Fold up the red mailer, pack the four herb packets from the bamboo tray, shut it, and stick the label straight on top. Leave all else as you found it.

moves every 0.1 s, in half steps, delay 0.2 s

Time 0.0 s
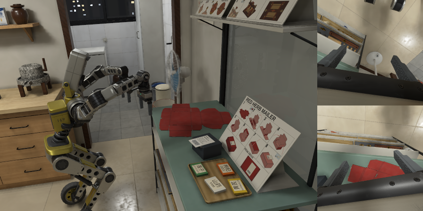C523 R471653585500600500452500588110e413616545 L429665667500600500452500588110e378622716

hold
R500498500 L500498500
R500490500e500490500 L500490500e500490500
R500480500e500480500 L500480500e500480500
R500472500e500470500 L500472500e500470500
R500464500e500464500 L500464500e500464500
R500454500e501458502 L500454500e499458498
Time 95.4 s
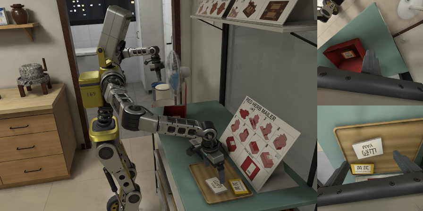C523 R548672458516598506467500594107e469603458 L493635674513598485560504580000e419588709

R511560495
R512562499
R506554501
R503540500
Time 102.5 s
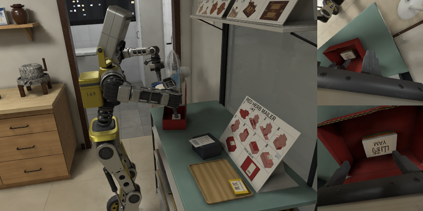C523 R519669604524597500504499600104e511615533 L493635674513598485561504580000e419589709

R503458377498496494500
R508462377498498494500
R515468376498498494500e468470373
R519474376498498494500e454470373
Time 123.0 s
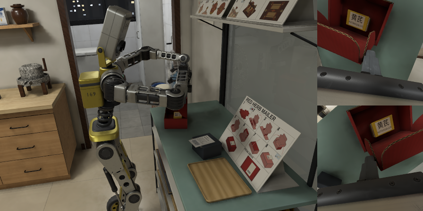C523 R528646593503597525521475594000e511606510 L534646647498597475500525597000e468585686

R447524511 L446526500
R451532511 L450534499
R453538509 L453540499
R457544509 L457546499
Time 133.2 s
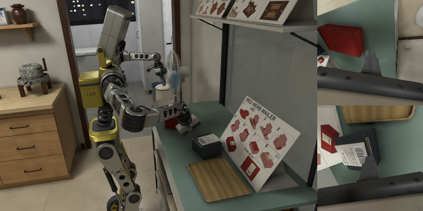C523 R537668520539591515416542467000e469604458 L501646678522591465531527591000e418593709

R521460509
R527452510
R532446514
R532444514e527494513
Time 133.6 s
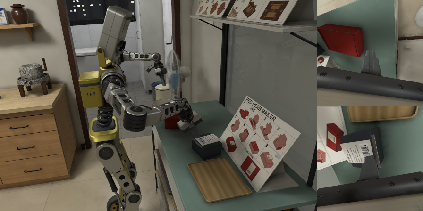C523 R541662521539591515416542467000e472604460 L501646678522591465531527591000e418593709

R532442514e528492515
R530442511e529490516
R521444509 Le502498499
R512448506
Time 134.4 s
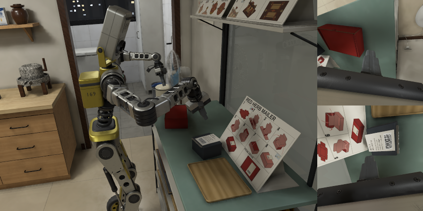C523 R550640525539591515416542467000e480601464 L501646678522591465531527591000e418593709

R499494506
R494464529500508500500
R484436560500516500500
R475450592498518501500
R469482615498516501500
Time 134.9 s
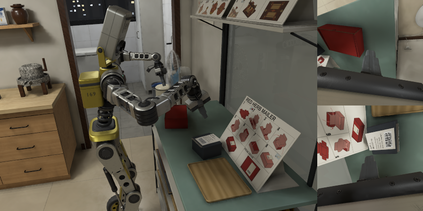C523 R549635530540591514414542470000e485600468 L501646678522591465531527591000e418593709

R468504624500514500500
R466508625500512500500
R466508625500512500500
R466508625501512502500
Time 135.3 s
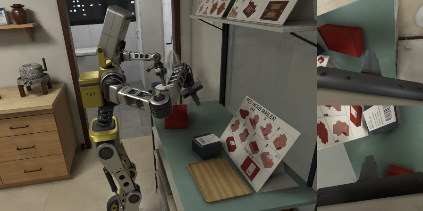C523 R542631554541591509411542480000e501601486 L501646678522591465531527591000e418593709

R465508626501512502500
R465508626500512500500e534492630
R465508626502512499500e522470627
R466508625502512499500e509470629
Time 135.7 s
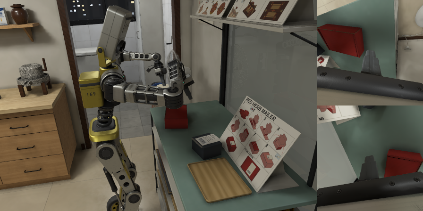C523 R535633582541591505409541488000e512600513 L501646678522591465531527591000e418593709

R466512625500514500500e494482630
R467522619500514500500e485502626
R473552596502514499500e479520601
R481574566502516499500e478538572
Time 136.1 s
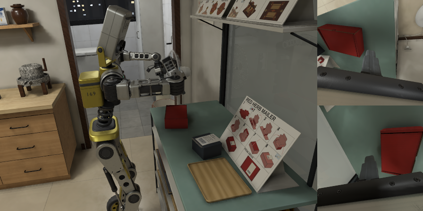C523 R528636609541591500409541498000e512596541 L501646678522591465531527591000e418593709

R492554533502510499500e487528537
hold
hold
hold
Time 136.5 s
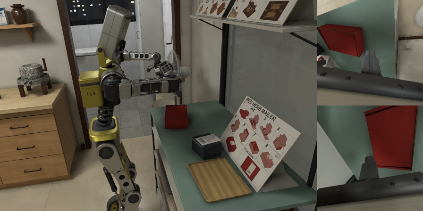C523 R525647621542591496410542506000e509601552 L501646678522591465531527591000e418593709

R507502485508514504537
R517502466516528508540
R532504435517534510540
R545504411517532510540
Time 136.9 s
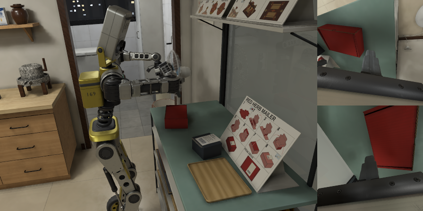C523 R525647620541591497410541511010e509602550 L501646678522591465531527591000e418593709

R551504397514530510540
R554504393511528509521
R554504393510528507500
R552504391510528507500e492502403
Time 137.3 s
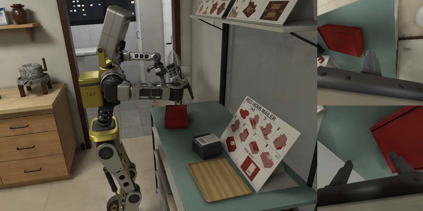C523 R535648600533594500413531540099e513607525 L501646678522591465531527591000e418593709

R554504390510528507500
R555502392509526509500
R554502393509526509500
R554502393509528509500
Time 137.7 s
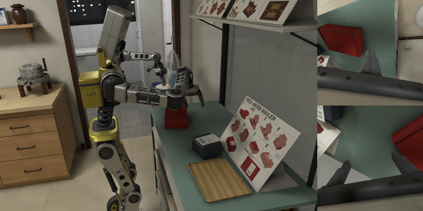C523 R547648576528596501423522559100e509608505 L501646678522591465531527591000e418593709

R555504392509528509500
R555506392509528509500
R552514394510532510500e481494460
R549526401508536511500
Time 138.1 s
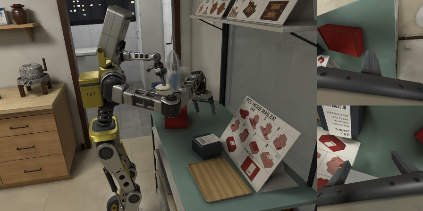C523 R557649555523597503434513573100e505608494 L501646678522591465531527591000e418593709

R535552426508536511500
R520574456507532510500
R509552481503520505500
R502518496
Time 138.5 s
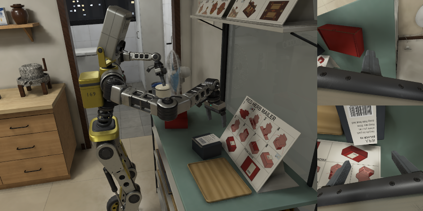C523 R567658533514599505456501590100e501611488 L501646678522591465531527591000e418593709

hold
hold
R498524501500500500497
R496548501500502500496
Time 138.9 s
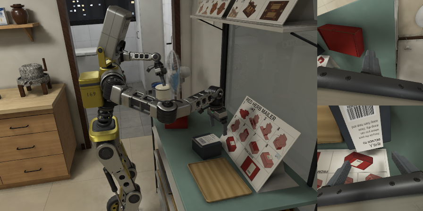C523 R568662532513599505462500592100e501612488 L501646678522591465531527591000e418593709

R496548501
R498532501500500500497
R500522500
R500516500500500500497
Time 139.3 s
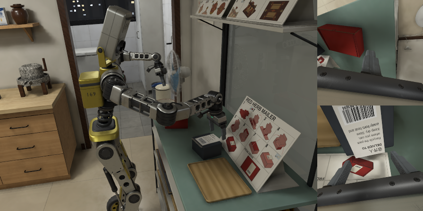C523 R568670532513599505463500593093e500615489 L501646678522591465531527591000e418593709

R500510500
hold
hold
R500498500500500500497
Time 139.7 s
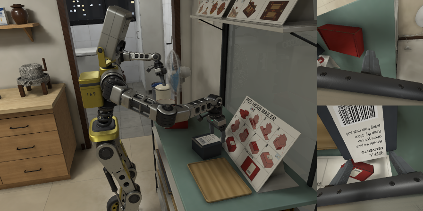C523 R568673532513599505462500593090e500616489 L501646678522591465531527591000e418593709

R500498500500500500496
hold
R500500500500500500497
hold
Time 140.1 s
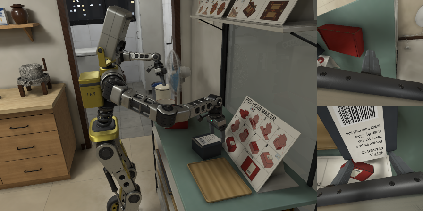C523 R567673532513599505462500593086e500616489 L501646678522591465531527591000e418593709

R500500500500500500497
hold
R500500500500500500497
hold
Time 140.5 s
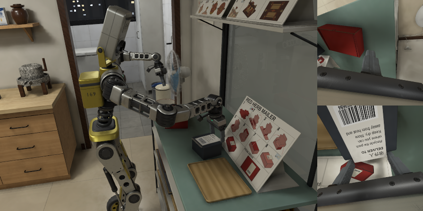C523 R567673532513599505462500593080e500616489 L501646678522591465531527591000e418593709

R500500500500500500497
hold
hold
hold
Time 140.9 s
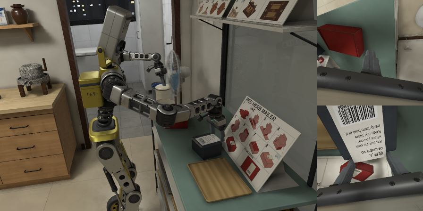C523 R567673532513599505462500593076e500616489 L501646678522591465531527591000e418593709

hold
R500496500502500496500
R500492500505500489500
R500486500507500483500
R499482498510500476500
R499478498510500473497
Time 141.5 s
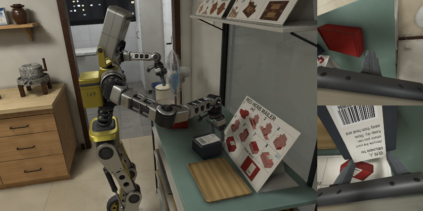C523 R568672532519598508462500593075e498616485 L501646678522591465531527591000e418593709

R496472498512500472500
R493466497513500471500
R493472497511500477500
hold
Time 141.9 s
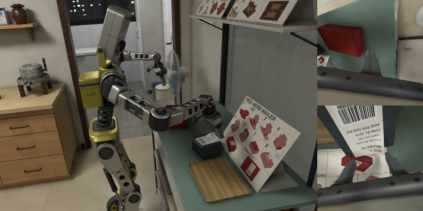C523 R567666532538591515463500593071e490615475 L501646678522591465531527591000e418593709

hold
R503504500495500511506
R503508500492500520512
R504510502490500524500
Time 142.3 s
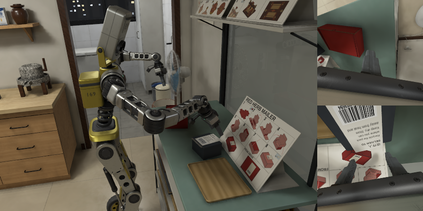C523 R566664531544588518462500593071e489615474 L501646678522591465531527591000e418593709

R504510502489500525505
R504508502487500524500
R501510502489500525500
R501518502488500528500
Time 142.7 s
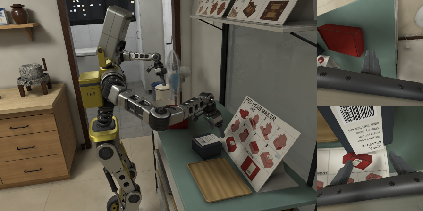C523 R567666532527596511463500593088e496615482 L501646678522591465531527591000e418593709

R501526502488500528500
R500530500491500519500
R500528500
R499518498
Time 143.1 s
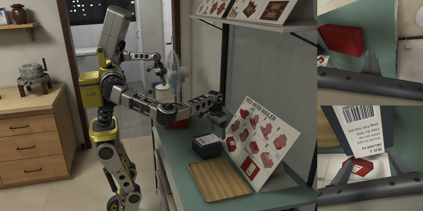C523 R567670532508600503462500593088e502616492 L501646678522591465531527591000e418593709

hold
hold
R500500500500500500495
hold
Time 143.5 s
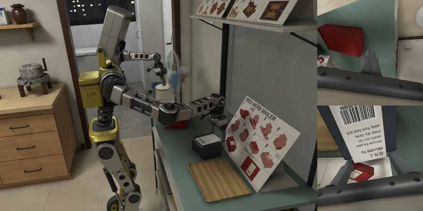C523 R567673532507600502462500593088e502617492 L501646678522591465531527591000e418593709

R500500500500500500495
hold
R501500502500500500495
hold
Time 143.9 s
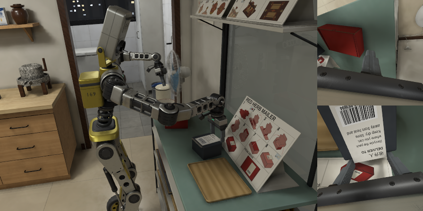C523 R567673532507600502462500593078e502617492 L501646678522591465531527591000e418593709

R502500499500500500495
hold
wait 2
R503498500507500485500
R503496500512500472500
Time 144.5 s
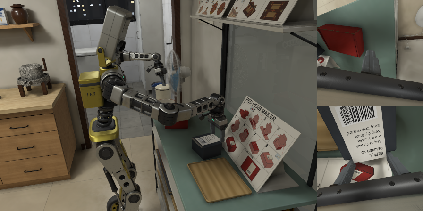C523 R567673532506600502462500593076e502617493 L501646678522591465531527591000e418593709

R502494499514500465500
R502496499514500465500
R502496499514500465500
R499494498514500465500
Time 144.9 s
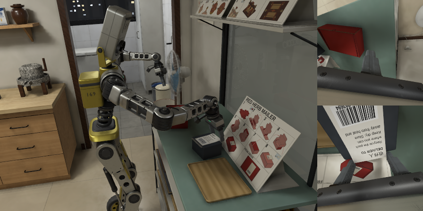C523 R568672532530595512463500593076e494618481 L501646678522591465531527591000e418593709

R498492497514500468500
R495494496512500469500e462490461
R492494496512500472500
R491494494510498476500
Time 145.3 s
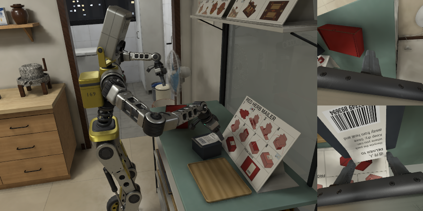C523 R567670532550584520463500593076e487619474 L501646678522591465531527591000e418593709

R491498494506498488500
R492502496
R493506497497500502500
hold
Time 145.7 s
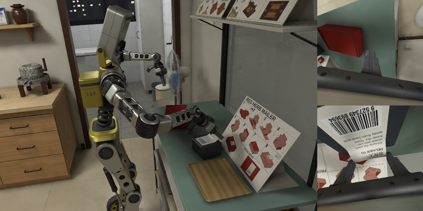C523 R567668532563574526462499593071e481617468 L501646678522591465531527591000e418593709

hold
hold
hold
R500500500500500500514
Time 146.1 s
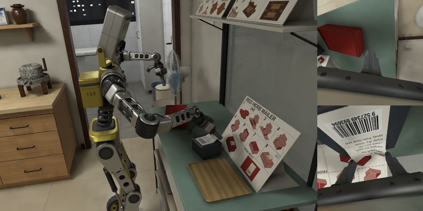C523 R566669531562574525462500593071e481617468 L501646678522591465531527591000e418593709

hold
hold
hold
R500500500500500500513
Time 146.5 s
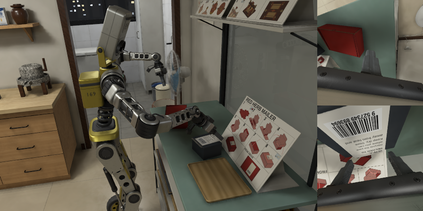C523 R566669531562574525462500593085e481617468 L501646678522591465531527591000e418593709

hold
hold
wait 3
R497486500489488505495
R496474498477474512486
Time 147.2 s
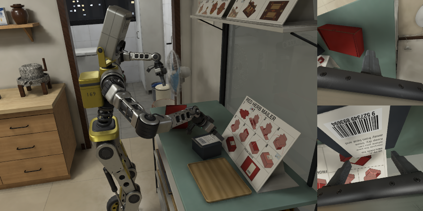C523 R566669531562574525462500593098e481617468 L501646678522591465531527591000e418593709

R494476499470462517500
R494488499468454520492
R494494499469450522500
R494496499469448522500
